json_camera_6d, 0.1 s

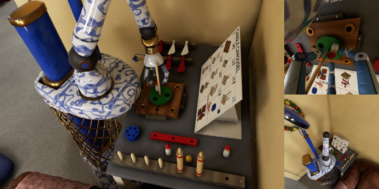R 71 -64 1113, 18 83 53, 79 -44 43, 44, tips 0 -30 146, 27 15 147, -25 15 147. Base. Camera 1694, -14 -64 -75
{"arm": {"position": [0.071, -0.064, 1.113], "rotation": [-0.592, -0.337, 0.732, 0.786, -0.442, 0.433], "gripper": 0.044, "thumb": [0.000, -0.030, 0.146], "index": [0.027, 0.015, 0.147], "middle": [-0.025, 0.015, 0.147]}, "base": [0.000, 0.000, 0.000]}

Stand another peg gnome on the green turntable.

{"arm": {"position": [0.065, -0.089, 1.084], "rotation": [-0.592, -0.337, 0.732, 0.786, -0.441, 0.433], "gripper": 0.046, "thumb": [0.000, -0.031, 0.146], "index": [0.027, 0.016, 0.147], "middle": [-0.027, 0.016, 0.147]}, "base": [0.000, 0.000, 0.000]}
